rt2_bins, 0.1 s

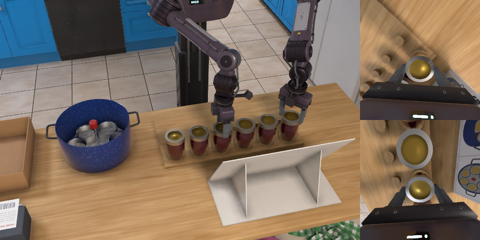R 598 -45 118, 0 0 -100, 100 -2 0, 73. L 600 228 119, 0 0 -100, 81 59 0, 72. Base. Camera 1648 -399 1115, -74 14 -66, 20 98 -3

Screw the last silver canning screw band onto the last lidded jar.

0 128 128 128 129 129 89 116 128 128 128 128 128 87 117 128 128 128
